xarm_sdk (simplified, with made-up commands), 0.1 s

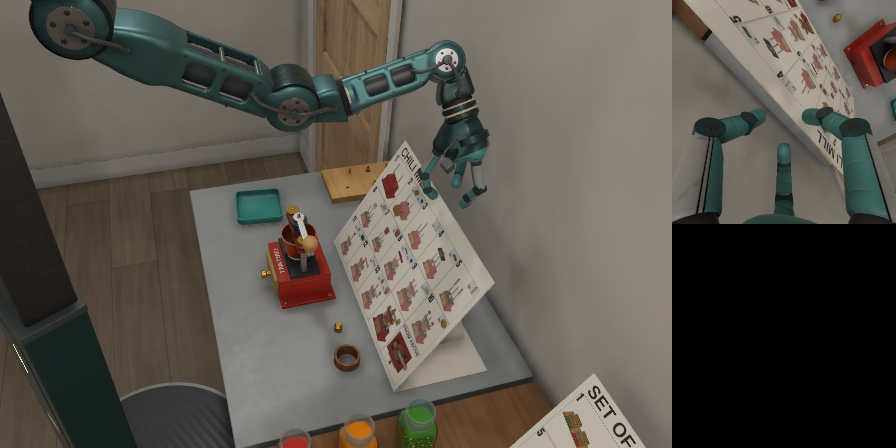R 550 -363 290, 0 0 -100, 12 99 0, 50, tips 0 -33 153, 29 17 153, -28 16 153. Base. Camera -244 -868 1025, 52 53 -67, 73 -68 3
arm.set_servo_cartesian([549.7, -363.3, 290.4, 179.8, 0.1, 173.2])
arm.set_gripper_position(285)
arm.move_thumb(0.0, -33.3, 152.8)
arm.move_index(28.8, 16.6, 152.8)
arm.move_middle(-28.4, 16.4, 152.7)
base.move(0.0, 0.0, 0.0)

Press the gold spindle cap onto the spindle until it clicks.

arm.set_servo_cartesian([549.6, -363.3, 290.2, 179.8, 0.1, 173.2])
arm.set_gripper_position(287)
arm.move_thumb(0.0, -33.2, 152.9)
arm.move_index(29.3, 16.4, 152.9)
arm.move_middle(-28.5, 16.6, 152.7)
base.move(0.1, 0.0, 0.0)
